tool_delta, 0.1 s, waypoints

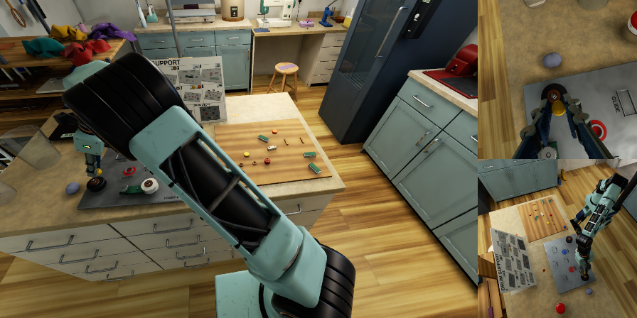R -480 495 404, -45 89 -7, -13 1 99, 23. Base. Camera 611, 0 74 67, 100 0 0

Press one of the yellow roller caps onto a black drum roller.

R518493516499501500490
